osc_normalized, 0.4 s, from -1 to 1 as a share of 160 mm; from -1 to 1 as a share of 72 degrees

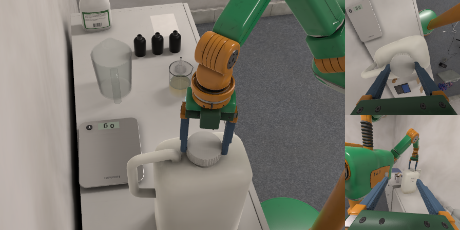R 274 -88 427, -36 93 -7, 93 36 4, 80. L 203 441 319, 0 3 -100, -86 -51 -1, 65. Camera -7 876 965, 36 -55 -76, -83 -56 2

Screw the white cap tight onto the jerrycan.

[-0.002, 0.004, 0.001, 0.000, 0.000, 0.000, -1.00, 0.000, 0.004, 0.028, 0.000, 0.000, 0.000, -1.00]
